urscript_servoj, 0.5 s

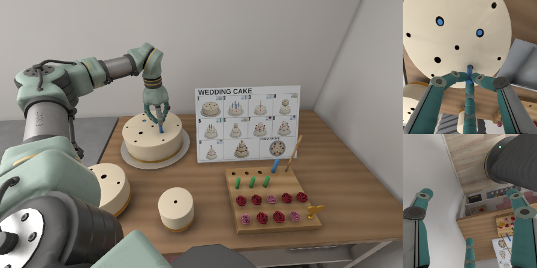R joints -17 130 28 110 -83 99 94, 385 -351 358, 0 0 -100, 0 100 0, 142, tips 0 -82 147, 71 41 147, -71 41 147. L joints 107 77 -109 81 -120 107 -31, 428 583 166, 0 0 -100, 100 0 0, 8, tips 0 11 146, 12 -7 146, -10 -6 146. Torso joints 362. Base. Head 42 40. Camera 88 58 607, 57 51 -64, 67 -74 0
servoj([-0.2984, 2.2675, 0.4962, 1.9268, -1.4432, 1.7285, 1.6343]) # right
rq_move(0) # right
set_thumb([0.000, -0.082, 0.147]) # right
set_index([0.071, 0.041, 0.147]) # right
set_middle([-0.071, 0.041, 0.147]) # right
servoj([1.8762, 1.3477, -1.9066, 1.4109, -2.0992, 1.8748, -0.5486]) # left
rq_move(241) # left
set_thumb([0.000, 0.011, 0.146]) # left
set_index([0.012, -0.007, 0.146]) # left
set_middle([-0.010, -0.006, 0.146]) # left
set_torso([0.362])
set_base([0.000, 0.000, 0.0000])
set_head([0.7319, 0.6966])

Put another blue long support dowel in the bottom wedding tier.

servoj([1.7572, 1.3501, -1.8949, 1.4150, -2.0381, 1.7251, -0.4761]) # left
rq_move(255) # left
set_thumb([0.000, 0.000, 0.140]) # left
set_index([-0.002, 0.002, 0.137]) # left
set_middle([0.006, 0.003, 0.137]) # left
set_head([0.7291, 0.6975])
